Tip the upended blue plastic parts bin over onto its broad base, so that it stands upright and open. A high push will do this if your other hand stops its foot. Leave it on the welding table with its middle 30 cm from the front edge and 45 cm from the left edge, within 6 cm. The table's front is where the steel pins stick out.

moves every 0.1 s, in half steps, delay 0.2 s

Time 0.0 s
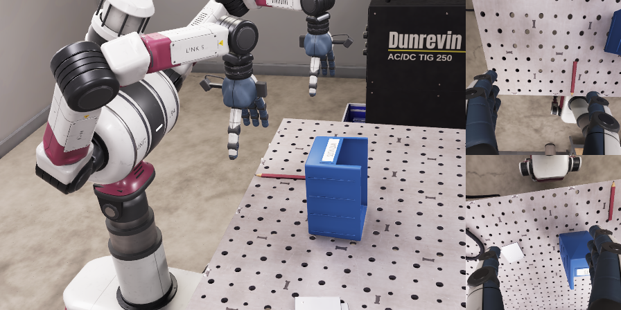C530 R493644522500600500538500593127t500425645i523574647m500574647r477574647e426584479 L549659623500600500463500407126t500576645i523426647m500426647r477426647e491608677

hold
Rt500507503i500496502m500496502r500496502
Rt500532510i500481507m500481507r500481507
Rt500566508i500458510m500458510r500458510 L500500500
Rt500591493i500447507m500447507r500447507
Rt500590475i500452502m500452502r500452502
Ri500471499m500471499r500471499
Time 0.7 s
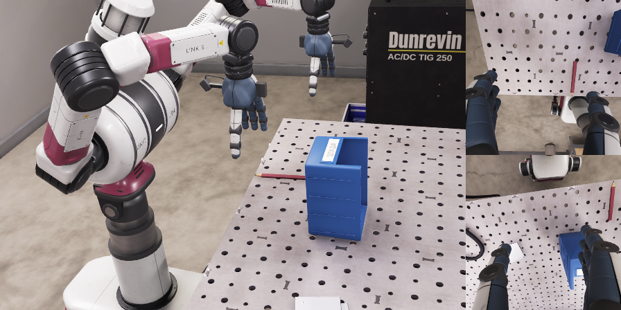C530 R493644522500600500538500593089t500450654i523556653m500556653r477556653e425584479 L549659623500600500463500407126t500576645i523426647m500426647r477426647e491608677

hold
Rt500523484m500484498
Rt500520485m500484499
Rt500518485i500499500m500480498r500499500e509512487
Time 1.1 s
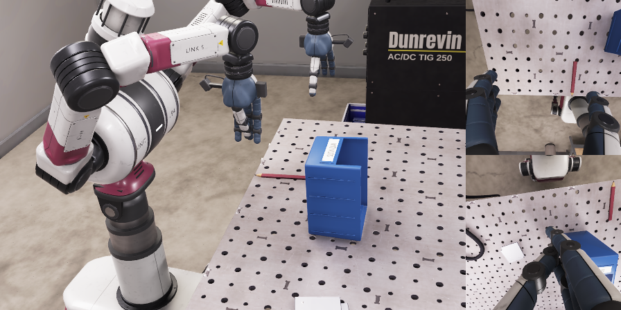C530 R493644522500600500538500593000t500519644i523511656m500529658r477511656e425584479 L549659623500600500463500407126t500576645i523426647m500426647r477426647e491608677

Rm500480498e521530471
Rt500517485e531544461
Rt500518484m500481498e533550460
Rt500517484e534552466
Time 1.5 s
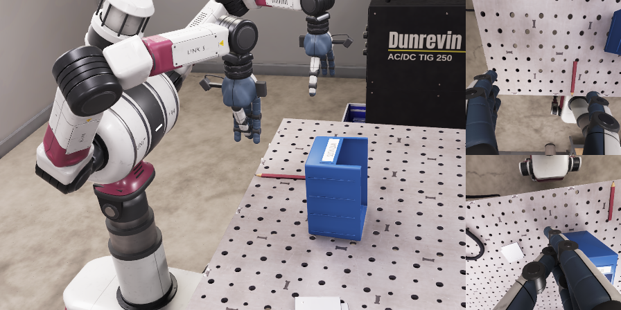C530 R493644522500600500538500593000t500520643i523510656m500531658r477510656e427587477 L549659623500600500463500407126t500576645i523426647m500426647r477426647e491608677

Rt500519482m500486499e537556469
R502502501t500518482m500483499e535552476
R504512507501506498500t500517483m500486499e523536484 L501500496
R507526517504512493500t500515485m500482499 L501500489
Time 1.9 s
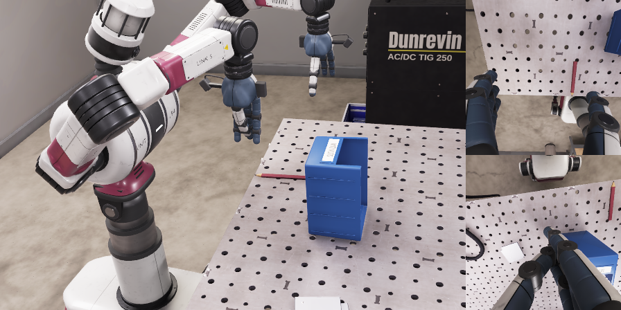C530 R493644522500600500538500593000t500520642i523509656m500531658r477509656e434598469 L549659623500600500463500407126t500576645i523426647m500426647r477426647e491609677

R512546528507520488500t500513486 L503498481498500499500
R516562537508526483500m500484499 L507500473495500497500
R519568540509528481500t500514485m500486499e507512496 L511500464495500497500
R521566540509530479500t500514486e509514495 L511500456495500497500
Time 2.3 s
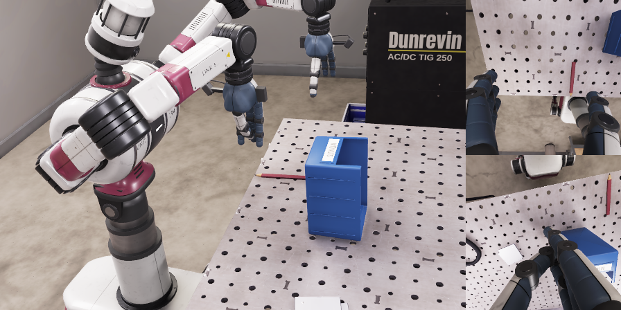C530 R495650525505600502545495589000t500518642i523509656m500530658r477509656e437603467 L549659620500600500463500407126t500576645i523426647m500426647r477426647e492608676

R522564537509530479500t500514485m500492500 L512498445
R522562536511530480500t500515485 L513496441497500497500
R521562534511530480500t500515486 L515498440495500497500
R521560532511530480500t500516485e516504512 L515500442495500497500
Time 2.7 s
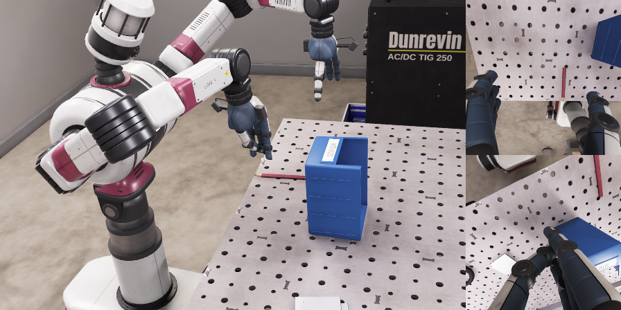C530 R500664533520598505562483577000t500516641i523509656m500529658r477509656e440605467 L551659611502600497463498407126t500576645i523426647m500426647r477426647e495606670

R520558530509530479500t500516486e519504516 L515500442495500497500
R522556527509530479500t500516487m500493500e523504523 L515500440495500497500
R521556525511530478500e526506526 L513500441495500497500
R521554523511530480500t500515488m500494500 L513500441495500497500
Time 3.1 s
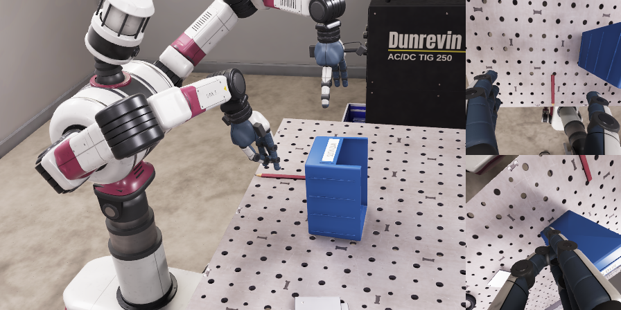C530 R504676540535593506573469560000t500516640i523509656m500529658r477509656e443606470 L555659599504600494463496407126t500576645i523426647m500426647r477426647e498604660

R518552522509530481500m500488499 L513502441495500497500e516502458
R516552521509530481500 L515504440495500497500e516506458
R515550519509532479500t500514489m500493499 L515506442495500497500e515506457
R515548517509532479500t500517486m500487498 L515504440495500497500e513504455
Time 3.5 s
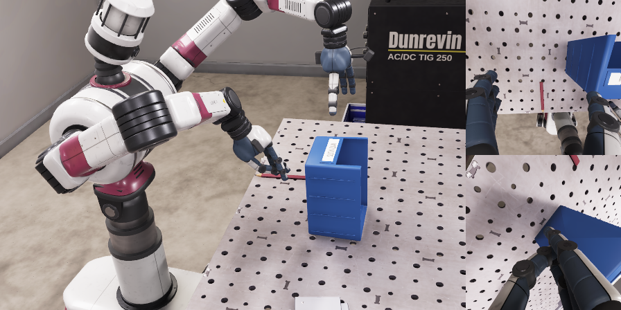C530 R509688545549587503579454541000t500518640i523509656m500531658r477509656e450607476 L557659586505599491463493407126t500576645i523426647m500426647r477426647e502603651

R512548515511530478500t500515488m500492498 L513506441497500497500e512506453
R512546513511530480500t500514489m500487497 L514508443497500497500
R511548511509530481500 L514510444495500497500
R509546512509530479500t500514488 L513510449495500497500
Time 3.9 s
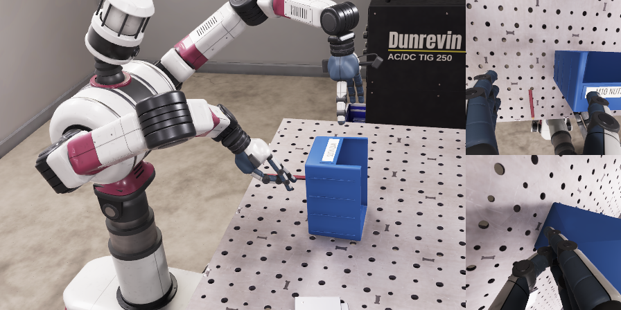C530 R513698549561579496578440520000t500518640i523509656m500531658r477509656e458613484 L560660573507599488462492408126t500576645i523426647m500426647r477426647e505604641

R505544511509530479500t500509492m500488499 L511510456495500495500
R503544510509530481500t500510491 L509510462
R502542508509528481500m500488500 L508508469495500497500
R500538506508526483500t500508492m500484498 L506508478
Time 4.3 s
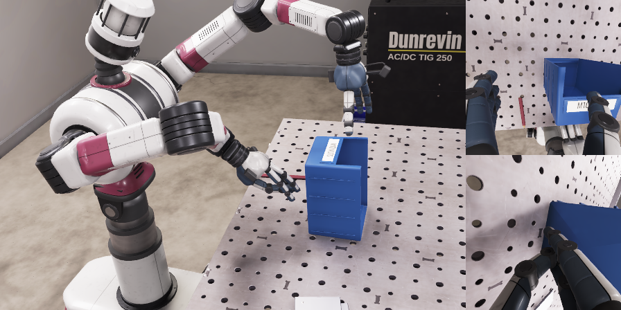C530 R515707551570570486571429499000t500522638i523509656m500530656r477509656e466622493 L563662562509598485462490408126t500576645i523426647m500426647r477426647e507606632

R497526505505520488500t500509491m500485499 L503506487498498499500
R497516503504512493500t500508491m500488500 L502504491
R498508501t500511490m500486499 L501500496498500499500
Rt500509492m500487499
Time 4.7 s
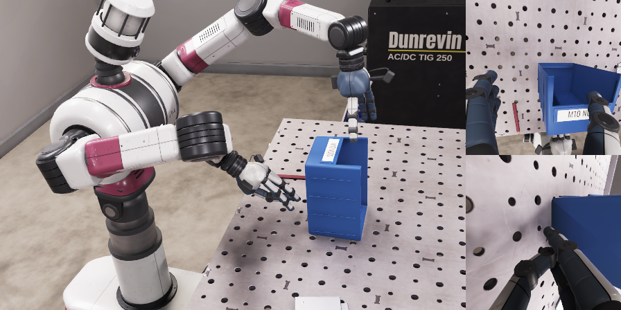C530 R515715552574563477560422483000t500522638i523509656m500530657r477509656e471632501 L564664557510598483463488408126t500576645i523426647m500426647r477426647e507607628

Rt500511491m500488499
Rt500510492m500488499
Rt500511491
R510504499500502500500m500487498 L500510500502502499500
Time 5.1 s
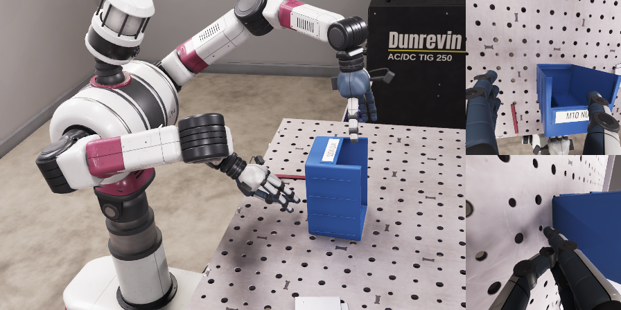C530 R515716552575562476559421481000t500522638i523509656m500531657r477509656e471633502 L564664556511598482462487408126t500576645i523426647m500426647r477426647e507607628

R528510495500504500500t500509493 L500524500502504499500
R537514492500504500500t500510492 L498536501e510516508
R535510491t500508493m500485498e501514498 L492542502
R521504494t500509492m500488499e500510494 L477538508
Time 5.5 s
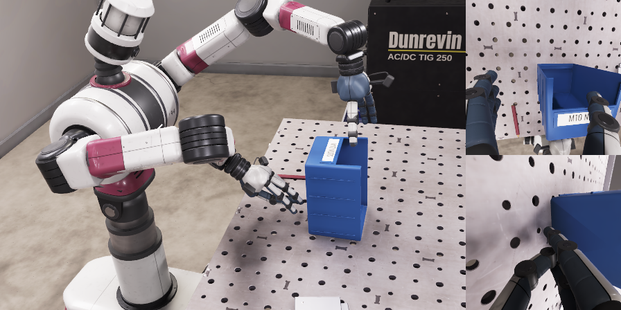C530 R518717551574562474558421480000t500522638i523509656m500531657r477509656e472634502 L564667556511598483461488409126t500576645i523426647m500426647r477426647e508608628

R509500495t500508492m500487499 L462524512
Rt500510491m500484498 L449508518
Rt500508492m500487500 L440498522
Rt500508492 L433492522
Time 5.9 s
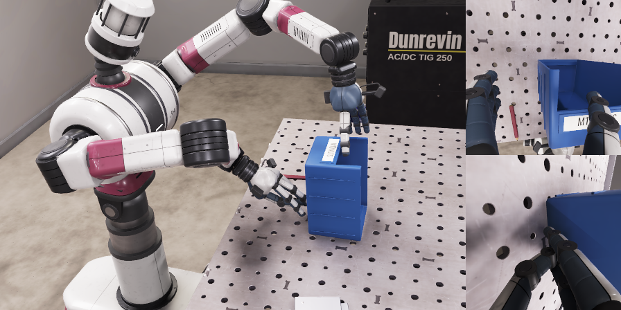C530 R522718550574562474558421479000t500523637i523509656m500531657r477509656e472636501 L559674558511598483461488409126t500576645i523426647m500426647r477426647e508609633

Rt500510490m500485499 L430490525e477476546
R508500498t500510490m500487499 L430492525e478480543
R517500493t500511490m500488499 L433492522e477482539
R530500490t500509491 L443484519
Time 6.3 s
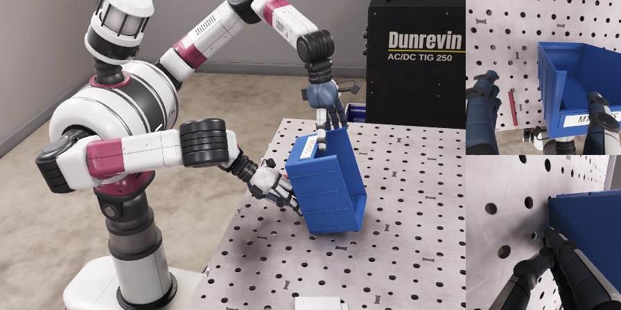C530 R522718550574562474558421479000t500521638i523509656m500529657r477509656e472636501 L545672563511598482461488409126t500576645i523426647m500426647r477426647e503603643

R547500483m500488500 L459472517
R560498478t500511490 L481454513t500491500i500509500m500509500r500509500
R564498477t500510491m500489499 L502432508t500488500i500512500m500512500r500512500
R564498477t500512490m500488499 L525422500t500489500i500511500m500511500r500511500e493488489
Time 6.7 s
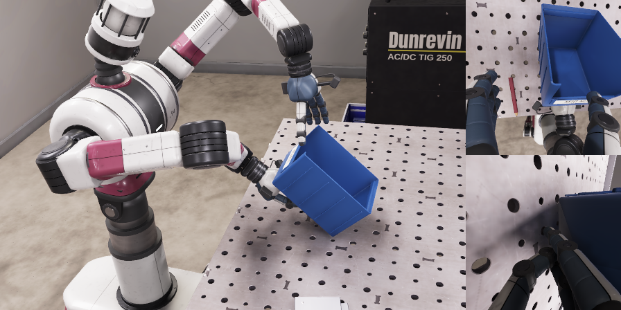C530 R530719548574562474558421479000t500520638i523509656m500531658r477509656e472636500 L534667568511598482461488409126t500575645i523426647m500426647r477426647e498599650

R563500479t500510492m500489499 L542424493t500491499i500511499m500511499r500511499e503494474
R555500481t500511491m500485498 L554438492t500493500i500510500m500510500r500510500e510500466
R543500484t500510492m500486498 L561452494t500494500i500504500m500504500r500504500
R519500493t500512491m500488498 L561466496t500494500i500503500m500503500r500503500
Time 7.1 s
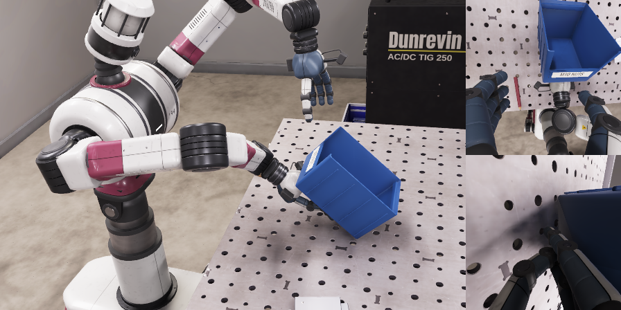C530 R543718543574562474558421479000t500521638i523509656m500530657r477509656e472637499 L540652567511598482461488409102t500562645i523442647m500442647r477442647e496596649

R490498503501500502500t500511491 L562478494t500497501i500505500m500505500r500505500
R460498515t500509493m500487498 L562498494t500501499i500502500m500502500r500502500
R435500522501500504500t500509492m500487499e497492497 L560520492t500498499
R424500527502500506500t500508493 L550538493t500487500i500506500m500506500r500506500e528530474
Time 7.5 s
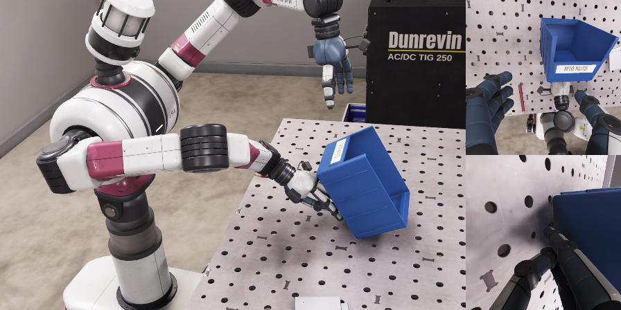C530 R545718542574562474559422479000t500523637i523509656m500531657r477509656e472637499 L553645566510598483461488409092t500557646i523448647m500448647r477448647e499597641

R422500527502500508500t500508492 L536550495t500497500i500499500m500499500r500499500
R423500529502500508500t500509491m500484498 L524554496
R423496529502500506500t500509492m500485499 L514550498
R420496528502500508500t500508494m500483497 L506546498
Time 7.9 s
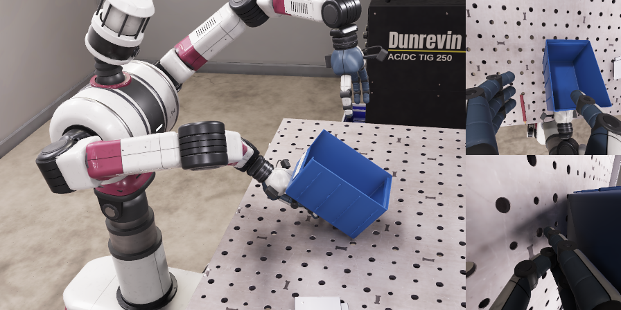C530 R529718548571565475562424478000t500523637i523509656m500531657r477509656e471635498 L563654565510598483461488409084t500552645i523450647m500450647r477450647e504603635

R422498527502502508500m500483498e503498510 L504540501
R424498527502502508500t500509493m500478496 L502534499
R422500527502500508500t500508493m500479497 L502526499
R434498524502500506500t500510491m500480497 L500518500
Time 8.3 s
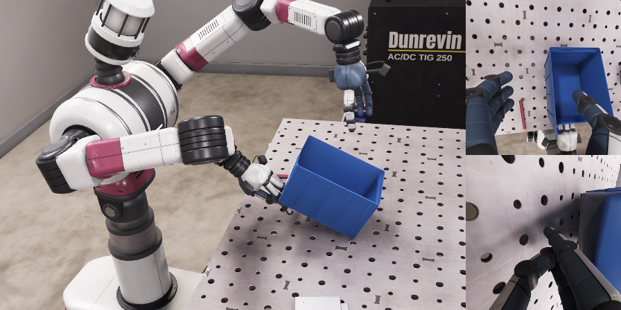C530 R513718553568569476565428477000t500522638i523509656m500530656r477509656e471634501 L564663564511598483461488409089t500554645i523447647m500447647r477447647e506606635

R453498517m500488499 L498512501
R475498509t500508492m500489500 L500506500
R491500505501500502500t500508492
Rt500509491
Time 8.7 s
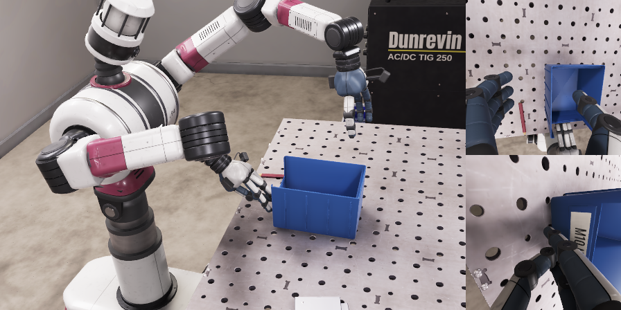C530 R500718558566571477567430476000t500523637i523509656m500531657r477509656e472633504 L564667564511598483461488409089t500554645i523447647m500447647r477447647e507607636

Rt500510492m500486499
Rt500512490m500487499
Rt500508493 L498502501
R498494501t500508493m500486498 L492516500502500499500
R496484499t500509492 L485534498503500497500e503506510
R490470494t500509493m500485498e494484485 L474562495505500495500
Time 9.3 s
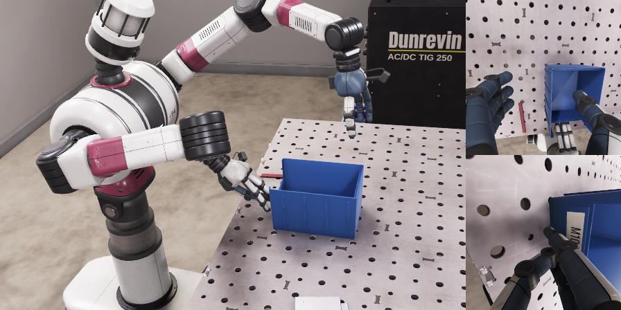C530 R500717558566572477568430476000t500523637i523509656m500533657r477509656e472633505 L564667564511598483461488409089t500554645i523447647m500447647r477447647e507607636

R487458489t500507494m500484497 L467588492507498494500
R483456482t500509493m500487498 L469602494509498494500
R483456476 L482602496509498494500e511516480
R484458471t500507494m500488499 L505592505509498494500e517528479
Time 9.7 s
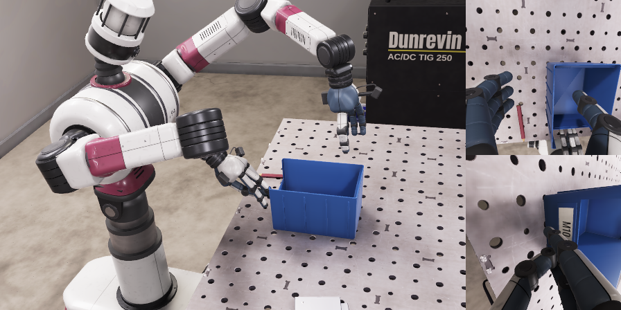C530 R498712557566572477568430476000t500523637i523509656m500531656r477509656e471630502 L559679564514598486461493408089t500554645i523447647m500447647r477447647e508608637

R485460469 L528576511507500494500
R487462466t500508492m500487500 L544546523505500497500
R486462464t500506494 L554516537
R484464465 L556500545
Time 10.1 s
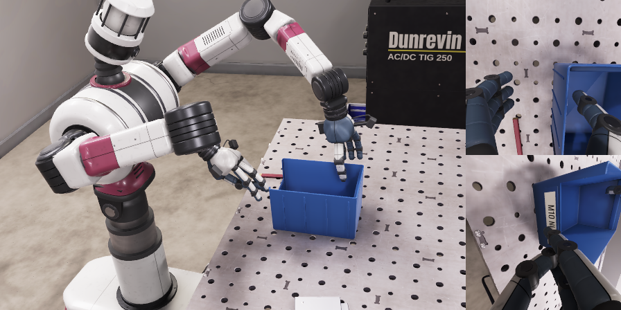C530 R494703551566572477568430476000t500524636i523509656m500532656r477509656e467623495 L560699564519598492462500408089t500554645i523447647m500447647r477447647e511613633

R486466464t500508493m500485499e473478453 L557500549
R488468462m500484498e471482454 L557502549e508524523
R485468460m500486498e467480455 L557500549t500498500e512524520
R485468460t500507494m500484497e465480454 L556500547e510526516
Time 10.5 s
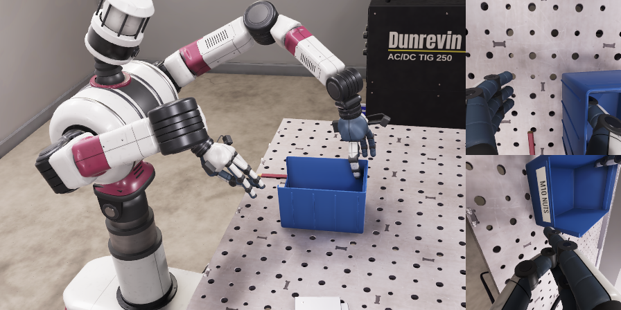C530 R491695544566572477568430476000t500524637i523509656m500532657r477509656e461617487 L571701573519598493462501408091t500556645i523447647m500447647r477447647e512618635

R487470460m500483497 L556498547
R489476466t500508493m500487499 L553500544t500497500
R491480473t500506494 L548500539
R495486483t500507494 L534500528
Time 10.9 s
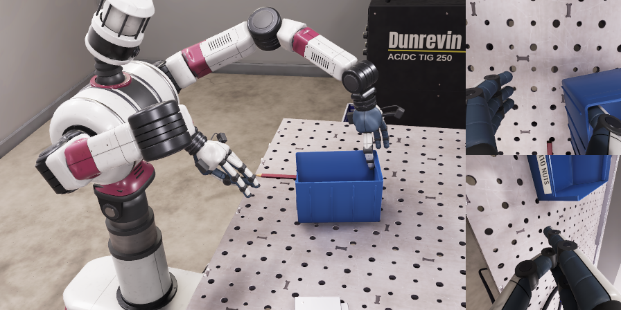C530 R488688535566572477568430476000t500524636i523509656m500531656r477509656e453613477 L583701583519598493462501408091t500556645i523447647m500447647r477447647e515623638

R499492490t500508493 L521500517
R501496496 L510500508
hold
R500500500t500510491 Lt500497500
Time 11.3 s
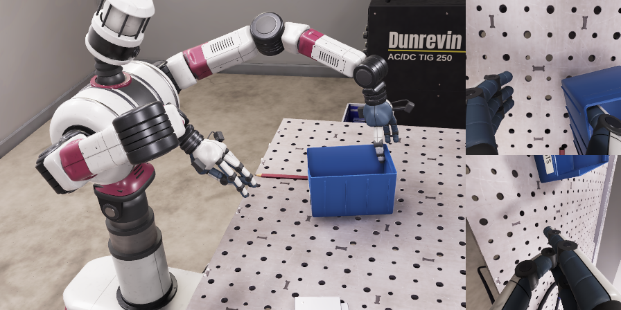C530 R487685531566572477568430476000t500524636i523509656m500532656r477509656e449611472 L590701589519598493462501408090t500555645i523447647m500447647r477447647e516627638

Rt500507495
Rm500483497 Lt500498500
Rt500508494m500487498
Rt500508493m500487499 L498498501t500503500i500496500m500496500r500496500
Rt500506495 L491486498499500498500t500510501i500487500m500487500r500487500
Rt500506494 L482470496t500524499i500481500m500481500r500481500
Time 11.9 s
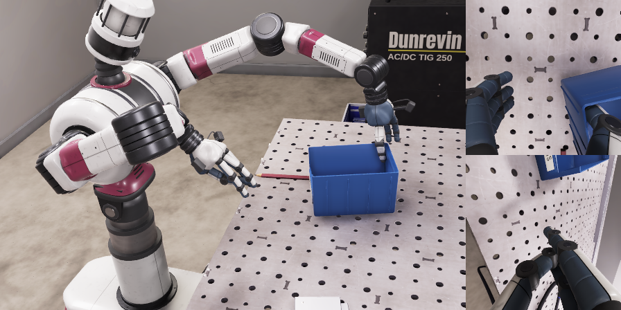C530 R487685531566572477568430476000t500525636i523509656m500532656r477509656e449611472 L591701589519598494462501408089t500554645i523447647m500447647r477447647e516627638

Rt500505495 L474442495498500494500t500519499i500487500m500487500r500487500
L465420495499500490500t500512499i500491499m500491499r500491499e473442532
L466406497501500487500e468442535
Rt500508494 L468404498500500485500
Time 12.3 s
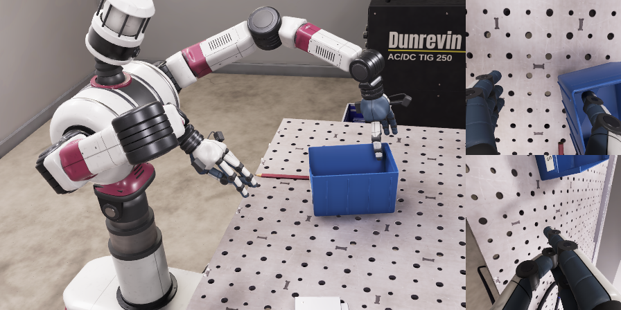C530 R487685531566572477568430476000t500525636i523509656m500533656r477509656e449611472 L587694589522597493462502408124t500572645i523430647m500430647r477430647e513621641

L475414500500500485500i500499500m500499500r500499500
L482420501499500488500
Rt500507494m500486498 L486440502500500492500
Rt500506495m500486498 L492462500501500496500
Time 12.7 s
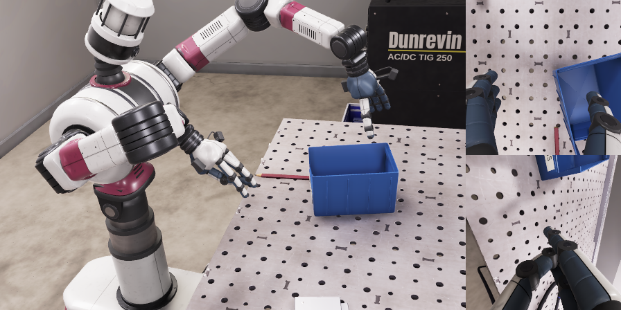C530 R487685531566572477568430476000t500525636i523509656m500533656r477509656e449611472 L581675588532594493462506408126t500575645i523426646m500426646r477426646e506609647

Rt500507494 L498484499499500498500e497498505
Rm500486499
hold
L500500500
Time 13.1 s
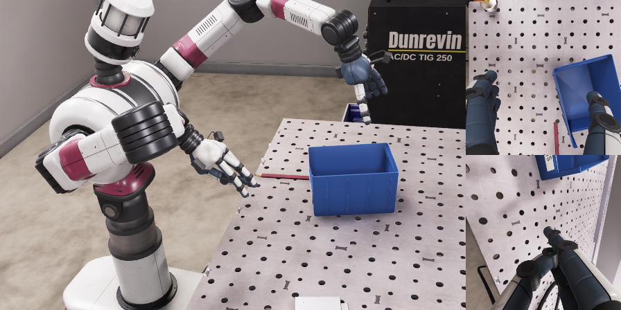C530 R487685531566572477568430476000t500525636i523509656m500532656r477509656e449611472 L579666588536593493463507408126t500576645i523426646m500426646r477426646e503604649

Rt500506493m500486500
Rt500501497i500503500m500496501r500503500
Rt500481510i500520502m500505501r500520502
Rt500448519i500536500m500527496r500536500
Rt500417513i500553493m500536492r500553493
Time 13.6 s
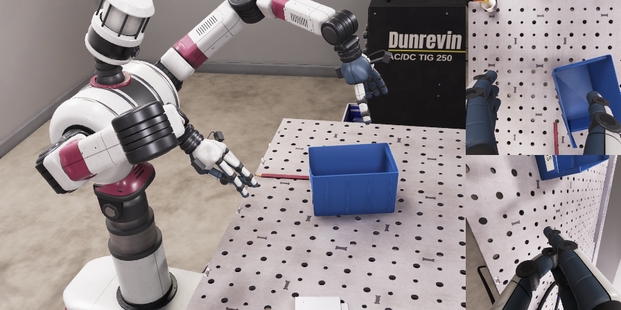C530 R487685531566572477568430476000t500524636i523510656m500534657r477510656e449611472 L579666588536593492463507407126t500576645i523426646m500426646r477426646e503605650

Rt500411498i500547490m500535491r500547490
Rt500436490m500524492
Rt500465489i500516494r500516494
Rt500486494m500507497
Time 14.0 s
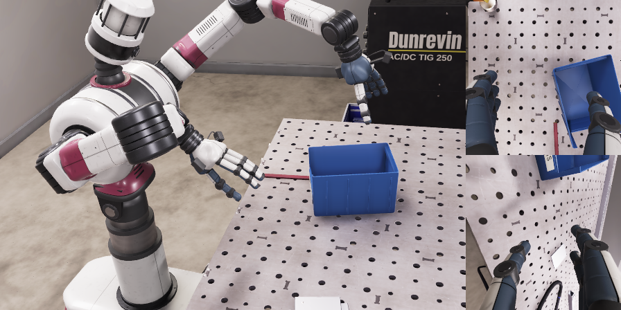C530 R487685531566572477568430476093t500456654i523558653m500566651r477558653e449611472 L579666588536593492463507407126t500576645i523426646m500426646r477426646e503605650

hold
Rt500499500m500501499
hold
Rm500501499
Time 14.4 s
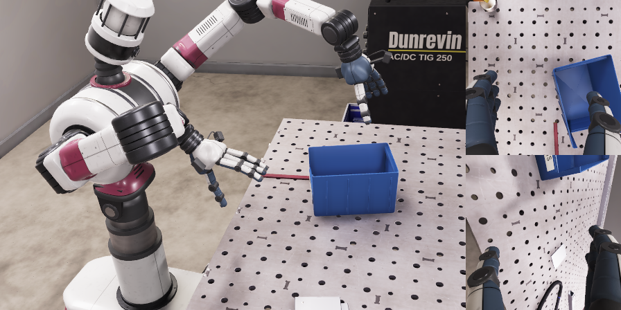C530 R487685531566572477568430476127t500423645i523574647m500578646r477574647e449611472 L579666588536593492463507407126t500576645i523426646m500426646r477426646e503605650

Rt500502501
Rm500504498
Rt500501500m500504497
Rm500504497
Rt500501500m500503498
Rm500504497
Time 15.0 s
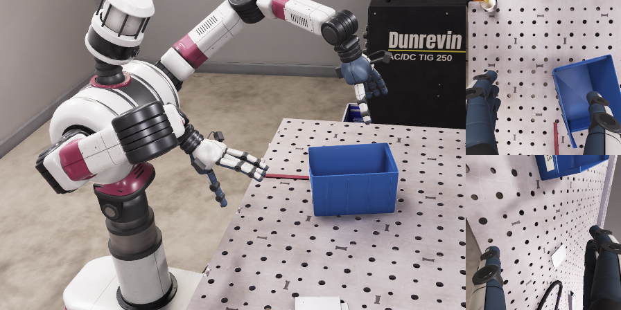C530 R487685531566572477568430476127t500424645i523574647m500574648r477574647e449611472 L579666588536593492463507408126t500576645i523426646m500426646r477426646e503605650

hold
hold
hold
hold
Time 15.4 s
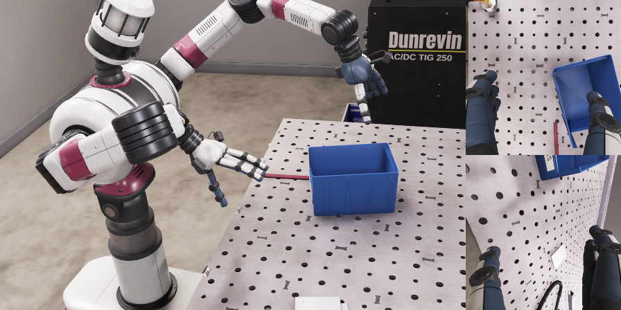C530 R487685531566572477568430476127t500425645i523574647m500572649r477574647e449611472 L579666588536593492463507407126t500576645i523426646m500426646r477426646e503605650

done
